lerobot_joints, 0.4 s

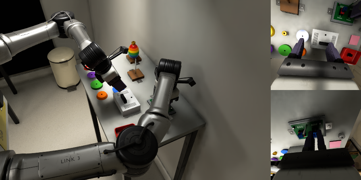R joints 83 15 -81 65 -99 93 -131, 642 -71 48, 0 1 -100, 1 -100 -1, 12. L joints 86 29 -84 119 -119 94 88, 499 67 108, 47 0 -88, 1 -100 1, 66. Torso joints 325. Base. Camera 299 -545 684, 30 65 -70, 91 -42 -1
{"right_j1.pos": 82.5, "right_j2.pos": 14.7, "right_j3.pos": -81.3, "right_j4.pos": 64.8, "right_j5.pos": -99.0, "right_j6.pos": 92.9, "right_j7.pos": -131.0, "right_grip.pos": 12, "left_j1.pos": 86.3, "left_j2.pos": 29.4, "left_j3.pos": -84.4, "left_j4.pos": 118.7, "left_j5.pos": -119.1, "left_j6.pos": 93.8, "left_j7.pos": 87.5, "left_grip.pos": 71, "t1.pos": 324.6, "forward.pos": 0.0, "left.pos": 0.0, "turn_left.pos": 0.0}

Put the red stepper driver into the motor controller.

{"right_j1.pos": 83.0, "right_j2.pos": 14.7, "right_j3.pos": -81.2, "right_j4.pos": 65.0, "right_j5.pos": -98.8, "right_j6.pos": 93.3, "right_j7.pos": -130.8, "right_grip.pos": 0, "left_j1.pos": 86.3, "left_j2.pos": 29.4, "left_j3.pos": -84.3, "left_j4.pos": 118.7, "left_j5.pos": -119.1, "left_j6.pos": 93.9, "left_j7.pos": 87.5, "left_grip.pos": 71, "t1.pos": 324.3, "forward.pos": 0.1, "left.pos": 0.1, "turn_left.pos": 0.0}
